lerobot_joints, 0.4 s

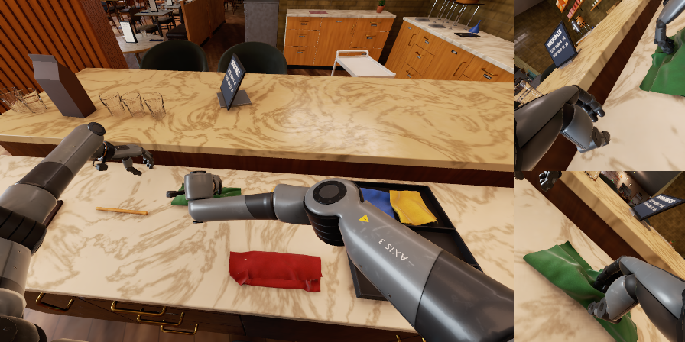R joints 77 -5 -99 57 42 -59 94, 572 225 31, 1 -1 -100, 99 12 1, 28, tips 17 24 124, 26 69 125, 6 68 124, -15 70 121. L joints 36 57 -23 52 96 -58 -55, 649 501 76, 8 -5 -100, -83 55 -10, 28, tips 17 -25 123, 26 -69 125, 6 -69 125, -15 -69 121. Torso joints 807. Base. Head 6 46. Camera 131 8 644, 69 7 -72, 10 -100 0
{"right_j1.pos": 76.8, "right_j2.pos": -5.0, "right_j3.pos": -99.2, "right_j4.pos": 57.0, "right_j5.pos": 42.1, "right_j6.pos": -59.1, "right_j7.pos": 94.3, "right_grip.pos": 30, "right_thumb_x.pos": 17.0, "right_thumb_y.pos": 23.5, "right_thumb_z.pos": 123.7, "right_index_x.pos": 25.5, "right_index_y.pos": 69.2, "right_index_z.pos": 125.1, "right_middle_x.pos": 5.6, "right_middle_y.pos": 67.6, "right_middle_z.pos": 124.2, "right_ring_x.pos": -14.6, "right_ring_y.pos": 69.7, "right_ring_z.pos": 121.3, "left_j1.pos": 36.0, "left_j2.pos": 57.5, "left_j3.pos": -22.6, "left_j4.pos": 52.1, "left_j5.pos": 96.3, "left_j6.pos": -58.4, "left_j7.pos": -55.4, "left_grip.pos": 29, "left_thumb_x.pos": 16.8, "left_thumb_y.pos": -24.6, "left_thumb_z.pos": 123.2, "left_index_x.pos": 25.5, "left_index_y.pos": -69.1, "left_index_z.pos": 124.5, "left_middle_x.pos": 5.6, "left_middle_y.pos": -69.2, "left_middle_z.pos": 124.5, "left_ring_x.pos": -14.6, "left_ring_y.pos": -69.3, "left_ring_z.pos": 120.9, "t1.pos": 807.5, "forward.pos": 0.0, "left.pos": 0.0, "turn_left.pos": 0.0, "pan.pos": 5.6, "tilt.pos": 45.8}

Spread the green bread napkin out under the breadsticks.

{"right_j1.pos": 76.8, "right_j2.pos": -5.0, "right_j3.pos": -99.2, "right_j4.pos": 57.0, "right_j5.pos": 42.1, "right_j6.pos": -59.1, "right_j7.pos": 94.3, "right_grip.pos": 31, "right_thumb_x.pos": 16.9, "right_thumb_y.pos": 23.7, "right_thumb_z.pos": 123.5, "right_index_x.pos": 25.8, "right_index_y.pos": 69.6, "right_index_z.pos": 124.6, "right_middle_x.pos": 5.6, "right_middle_y.pos": 69.9, "right_middle_z.pos": 124.4, "right_ring_x.pos": -14.8, "right_ring_y.pos": 70.4, "right_ring_z.pos": 121.4, "left_j1.pos": 36.0, "left_j2.pos": 57.5, "left_j3.pos": -22.7, "left_j4.pos": 52.1, "left_j5.pos": 96.3, "left_j6.pos": -58.4, "left_j7.pos": -55.4, "left_grip.pos": 29, "left_thumb_x.pos": 17.0, "left_thumb_y.pos": -24.6, "left_thumb_z.pos": 123.1, "left_index_x.pos": 25.5, "left_index_y.pos": -69.2, "left_index_z.pos": 124.5, "left_middle_x.pos": 5.6, "left_middle_y.pos": -69.1, "left_middle_z.pos": 124.6, "left_ring_x.pos": -15.0, "left_ring_y.pos": -69.2, "left_ring_z.pos": 121.0, "t1.pos": 807.5, "forward.pos": 0.1, "left.pos": 0.0, "turn_left.pos": 0.0, "pan.pos": 5.6, "tilt.pos": 45.8}
